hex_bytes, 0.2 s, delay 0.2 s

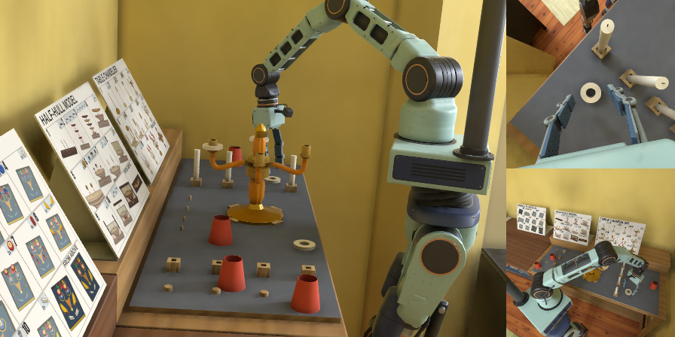R 95 552 2139, 14 99 -8, -51 1 -86, 76. Base. Camera 1418, 2 26 97, 100 -6 0

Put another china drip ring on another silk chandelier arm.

7E680187980080080073A800800800
